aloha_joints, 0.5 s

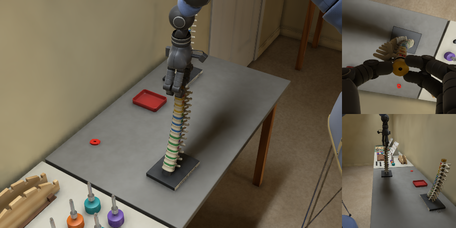R joints 126 27 -113 112 -74 26 100, 691 -78 348, 1 0 -100, 31 95 0, 17, tips 0 -21 158, 15 19 159, -15 19 159. Torso joints 617. Base. Camera 597 1093 1183, 8 -78 -62, -99 -11 0
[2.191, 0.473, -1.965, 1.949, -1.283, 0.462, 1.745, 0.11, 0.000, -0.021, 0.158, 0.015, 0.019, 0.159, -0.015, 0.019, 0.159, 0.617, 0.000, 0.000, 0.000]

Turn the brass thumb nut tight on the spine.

[2.145, 0.485, -1.904, 1.944, -1.341, 0.441, 2.533, 0.01, 0.000, -0.013, 0.154, 0.015, 0.015, 0.158, -0.015, 0.013, 0.156, 0.618, 0.000, 0.000, 0.000]
